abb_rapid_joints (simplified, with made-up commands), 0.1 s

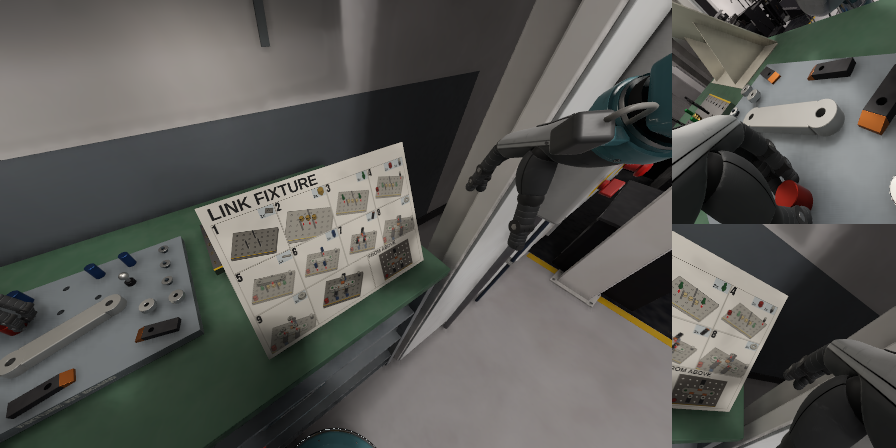R joints 115 58 -69 135 84 -100 75, 405 -208 278, 0 0 -100, 100 0 0, 96, tips 15 -12 123, 21 106 124, 4 106 125. L joints 64 87 -72 49 133 -94 -119, 317 629 43, 0 0 -100, -23 97 0, 21, tips 15 -27 124, 21 -63 126, 4 -62 125. Torso joints 278. Base. Camera 162 2 476, 72 2 -69, 3 -100 0
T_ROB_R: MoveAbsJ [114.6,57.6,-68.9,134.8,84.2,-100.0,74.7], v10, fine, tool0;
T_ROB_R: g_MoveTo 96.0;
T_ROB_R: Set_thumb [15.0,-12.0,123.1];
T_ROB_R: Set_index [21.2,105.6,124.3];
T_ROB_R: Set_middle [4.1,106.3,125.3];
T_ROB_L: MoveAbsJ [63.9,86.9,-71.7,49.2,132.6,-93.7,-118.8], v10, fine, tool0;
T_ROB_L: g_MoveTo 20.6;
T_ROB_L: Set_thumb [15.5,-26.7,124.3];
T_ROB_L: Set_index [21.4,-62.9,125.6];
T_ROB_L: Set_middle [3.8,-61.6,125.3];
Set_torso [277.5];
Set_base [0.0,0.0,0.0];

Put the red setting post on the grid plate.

T_ROB_L: MoveAbsJ [64.1,87.2,-71.5,49.4,132.3,-94.0,-118.4], v20, fine, tool0;
T_ROB_L: g_MoveTo 4.8;
T_ROB_L: Set_thumb [15.4,-36.0,122.5];
T_ROB_L: Set_index [21.0,-57.4,123.7];
T_ROB_L: Set_middle [3.8,-59.6,124.3];
Set_base [-0.1,0.1,0.0];
